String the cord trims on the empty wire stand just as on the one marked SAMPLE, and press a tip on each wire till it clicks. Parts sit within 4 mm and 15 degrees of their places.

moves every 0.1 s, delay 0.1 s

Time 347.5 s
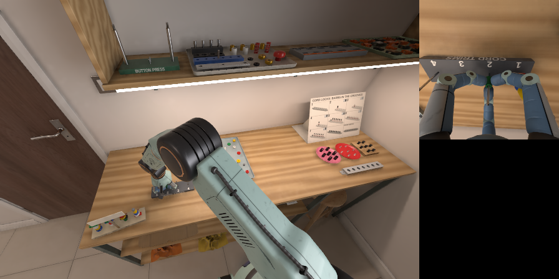C545 R444686349502599511405498531010t500487632i511506632m488506632e489560303

R501509500
hold
hold
Rt500505497i495496496m502498500
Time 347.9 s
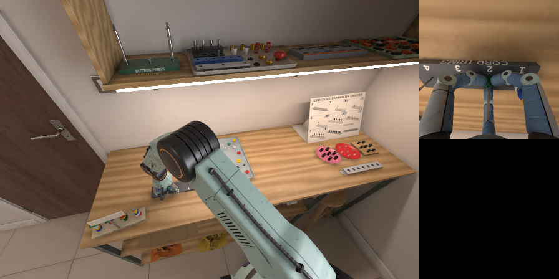C545 R444689349502599511405498530010t500487632i511506632m488506632e488563304

Rt500504497i496496496m502499500
Rt500502499i498498499m501499500
Rt500499500i499500500m500500499
Rt500498500i502501500m498501499
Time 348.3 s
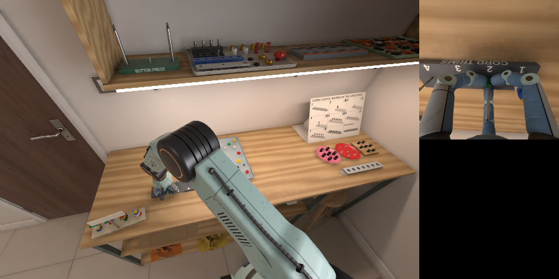C545 R444689349501599511405498530010t500487632i511506632m488506632e488563304

Rt500496500i504502500m496502500
hold
Ri503502500
Rt500499500m499501500
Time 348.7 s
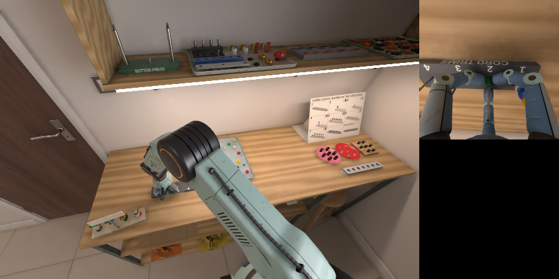C545 R444689349502599511405498530018t500483632i515508632m484508632e488563304

Rt500499500m500501500
hold
Ri500501500
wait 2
R500494500t500494500i505503500m495503500
R500485500
R500472500
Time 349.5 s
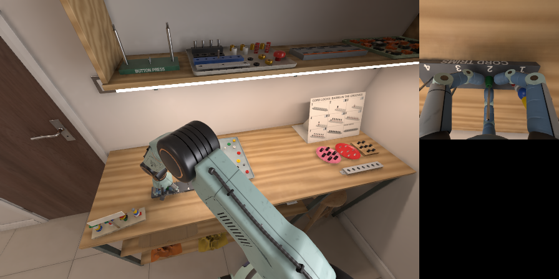C545 R445688349501599511405498531023t500480632i517510632m483509632e489562304

R502462501
R513461505500501500500
R527468509
R539484514499503500500
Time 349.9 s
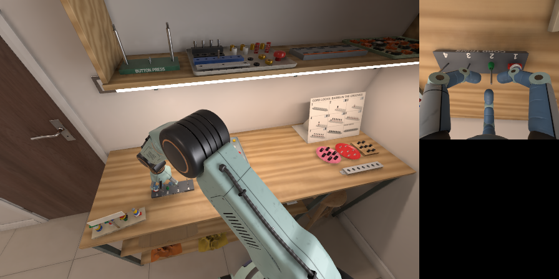C545 R447674350501599511405498531032t500476632i521512632m480511632e494552301

R547497517498505500500
R549503518498506500500
R550503518498506500500
R550503518499507501500
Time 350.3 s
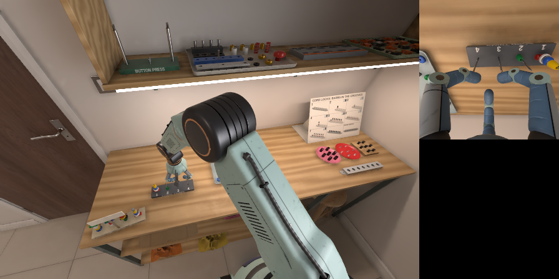C545 R466670356501600509407498537032t500476632i521512632m479511632e504546304

R550504518498507501500
R550506518498507500500
R549508518498508500500
R549508517498508500500
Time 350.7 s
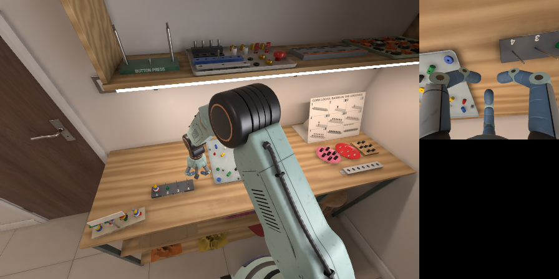C545 R485672363500600507411497545032t500476632i521512632m479511632e516544310

R550508517498508500500
R550508518498508500500
R550508518498507500500
R549507518499507500500
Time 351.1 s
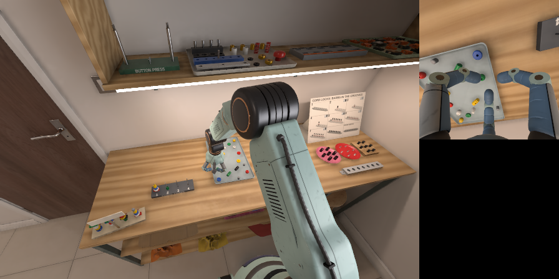C545 R509676371500600503418499557032t500476632i521512632m479511632e527546316

R549507517499506500500
R546507516499505500500
R541506515499504500500
R530505511499503499500
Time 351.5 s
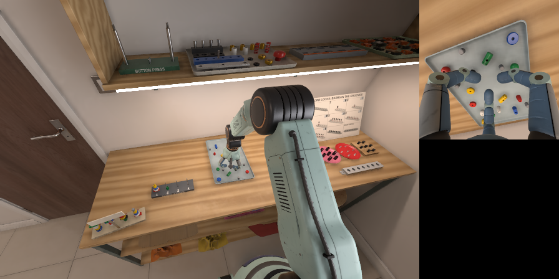C545 R530679378499600501423499564032t500476632i521512632m479511632e538550322

R518503507
R508502503
hold
hold
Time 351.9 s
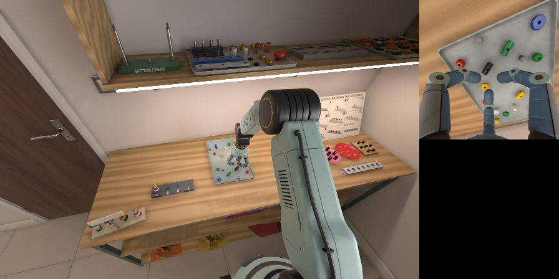C545 R539680381500600500425500566032t500476632i521512632m479511632e543553324

hold
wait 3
R500504500
R500509499
R500514500
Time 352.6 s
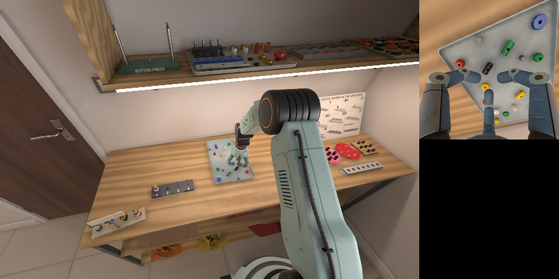C545 R539681381500600500425500566032t500476632i521512632m479511632e543553324

R499517500
R499518499
R500516500
R500514500
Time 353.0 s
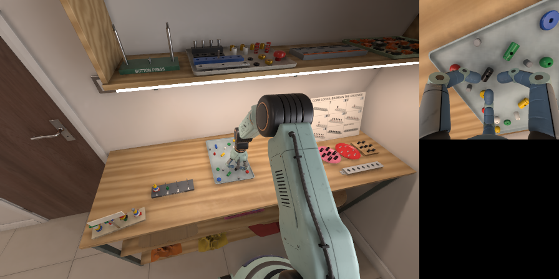C545 R539688381500600500425501566032t500476632i521512632m479511632e543557327

R500510500501501500500
R500505500
R500502500
hold
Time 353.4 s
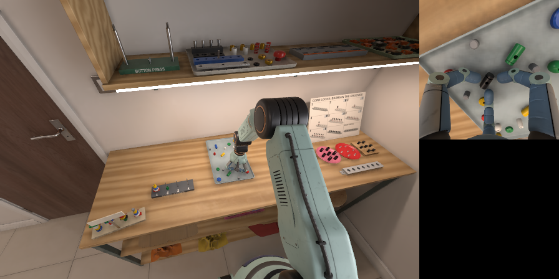C545 R539692381500600500425500566032t500476632i521512632m479511632e542560328

hold
Rt500506500i495497500m504498500
Ri491495500
Ri496498500m504498500
Rt500503500i496498500m504498500
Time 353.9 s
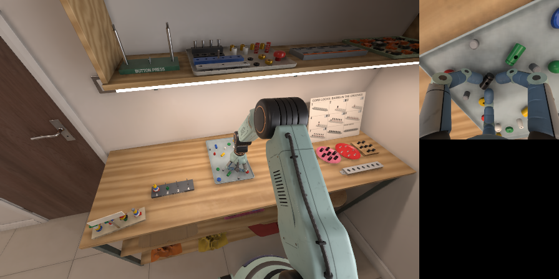C545 R539692381500600500425500566024t500480632i517510632m482510632e542560328

Rt500499500i499499499m501499499
Rt500501499i496497498m503498498
Ri497498498
Rt500503499i497498499
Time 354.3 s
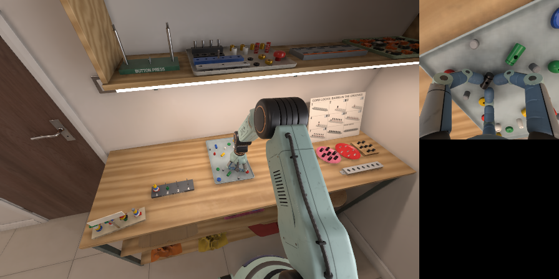C545 R539692381500600500425500566021t500481632i514509632m484510632e542560328

Rm502498499
hold
Rm502497499
R500499500t500503498i499498499
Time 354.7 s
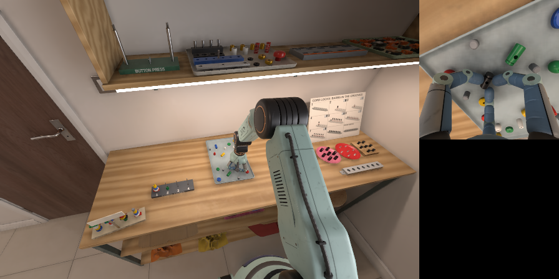C545 R539692381500600500425500566018t500481632i512508632m485509632e542560328

R500493500
R498485499500499500500
R487477495500497500500
R473473490500492500500
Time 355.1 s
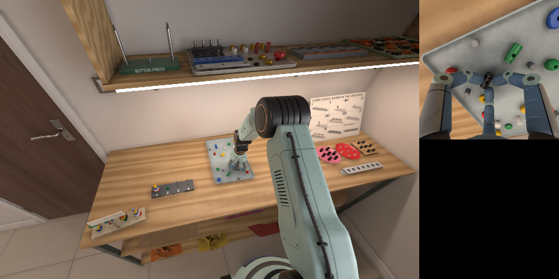C545 R539689381500600500425500566018t500481632i512508632m485509632e542558327

R460477485499482500500
R452484482499472500500i500497500
R449489482500465501500
R449489482500460501500
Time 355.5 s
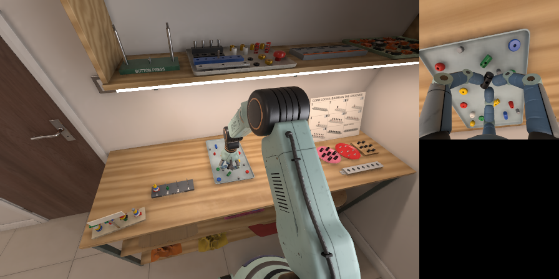C545 R523680375500600500411500545018t500481632i512508632m485509632e534550321

R451490482499458500500
R452490482500457500500
R455491483500457501500
R455490483500456501500
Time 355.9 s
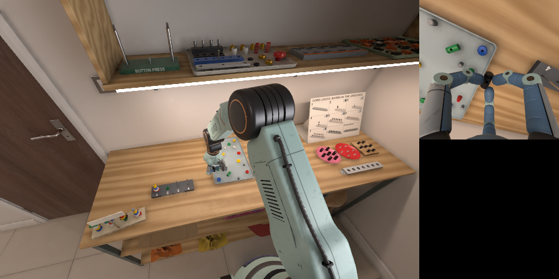C545 R502675368500600500401500485018t500481632i512507633m485509632e523546315

R456491484500457501500
R455492484500456500500
R454495483500456500500
R452497483500456501500
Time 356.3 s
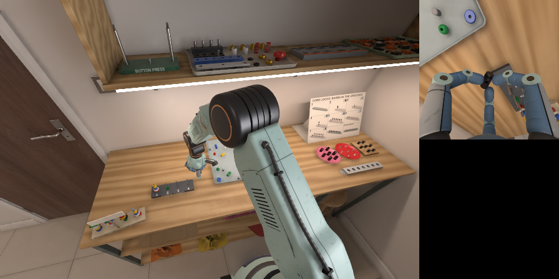C545 R482671361500600500432500427018t500481632i512507632m485509632e513545310

R450498481500457501500
R448499481500459501500
R451500482500466500500
R455499484500472500500
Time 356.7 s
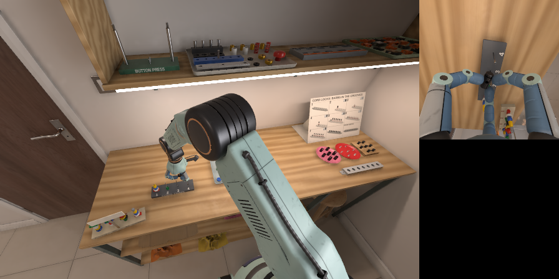C545 R460670353500600500489500401018t500481632i512507632m485509632e502548305

R466499487500481501500
R479500492500490501500
R491500496500496501500
hold
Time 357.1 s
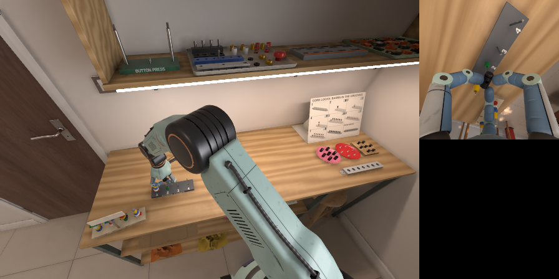C545 R445670347500600500519500402018t500481632i513507633m485509632e495552302

R500499501
R500500501
hold
hold
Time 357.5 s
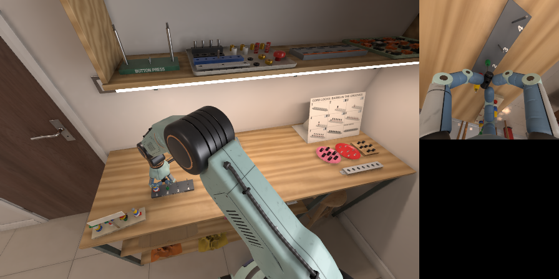C545 R444670347499600500520500402018t500481632i513507633m485509632e494552302

hold
R500500500500501500500
R499501500500503500500
R499502500500505500500
R499503500500508500500
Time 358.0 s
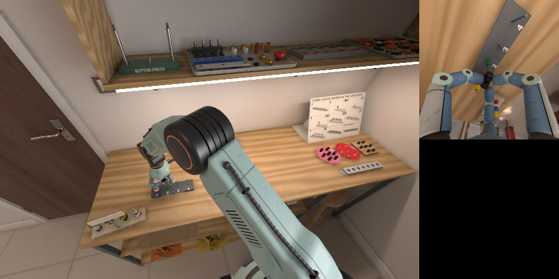C545 R444670347499600500517500402018t500481632i513507633m485509632e494552302

R499503499500508500500
R499504499500505500500
R500504500
R500505500
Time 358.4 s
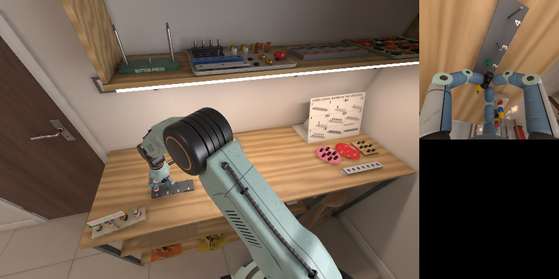C545 R444672347499600500508500400018t500481632i513507633m485509632e494553302

R500505500
R500505500
R500503500
hold
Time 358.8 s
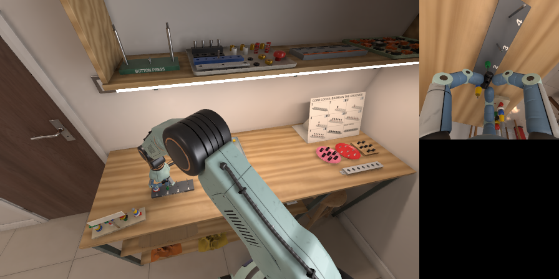C545 R444674347499600500508500400018t500481632i513507633m485509632e493554302

hold
R500505500
R500511500
R500518500
R500522500
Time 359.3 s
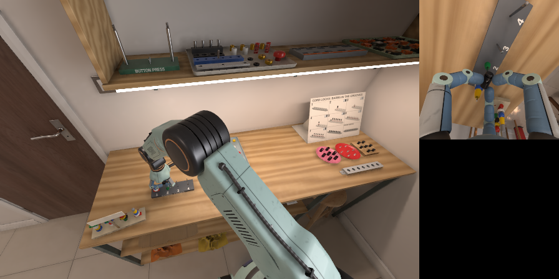C545 R444676347499600500508500400018t500481632i513507633m485509632e492556303

R500519500
R500513500500501500500
R500506500
hold
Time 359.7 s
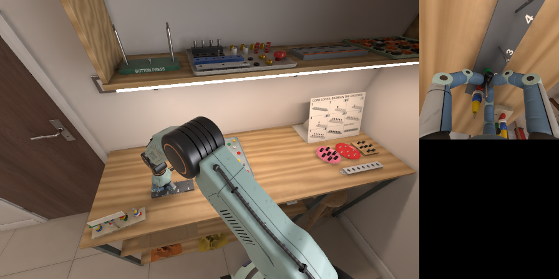C545 R444684347499600500508500400018t500481632i513507633m485509632e491561305

hold
hold
Rt500501499i500499499m500499499
Rt500500499i499500500m501500500
Rt500498500i502501500m498501500
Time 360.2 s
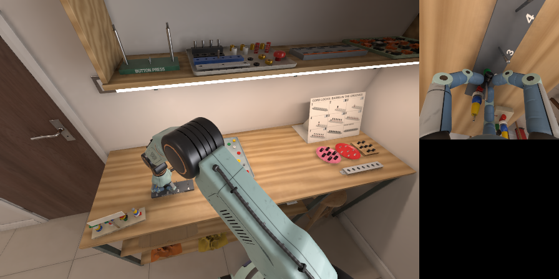C545 R444684347499600500508500400018t500481632i513507633m485509632e490561305

Rt500496500i504502500m496502500
Rt500494501i508504500m494503500
Rt500497500m496502500
hold
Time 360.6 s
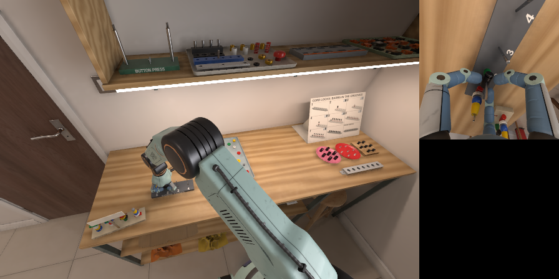C545 R444684347499600500508500400026t500477632i516509632m482511632e490561305

Rt500501500
hold
hold
R500493500
R501484501
